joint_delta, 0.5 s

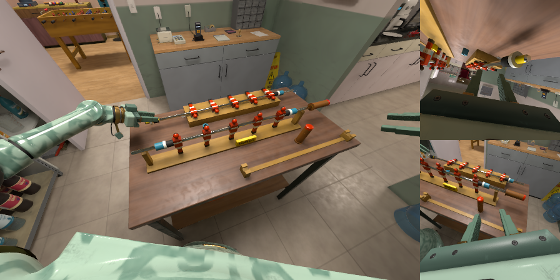R joints 24 67 3 75 139 -87 -55, 514 -507 222, 62 60 -51, 78 -56 29, 42. L joints 49 62 -53 82 134 -44 -46, 581 321 99, 57 -66 -50, 72 69 -10, 35. Torso joints 370. Base. Head 7 50. Camera 131 9 521, 63 8 -77, 12 -99 0

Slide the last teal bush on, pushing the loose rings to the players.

L567482418515459526772500 B500500500 E501500
